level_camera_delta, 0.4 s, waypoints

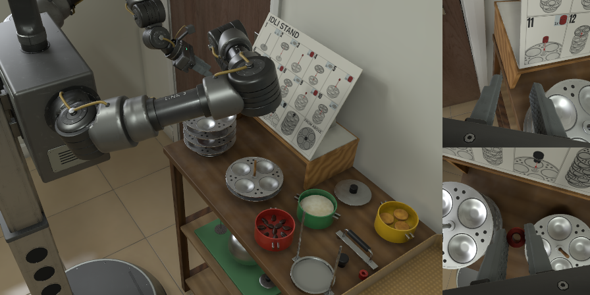R 63 856 1185, 19 92 34, 88 0 -47, 21. L -50 889 1423, 76 64 10, 13 0 -99, 34. Base. Camera 1962, 0 65 76, 100 0 0

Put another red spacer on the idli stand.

R396500599500487500480 L500500500 B500500500
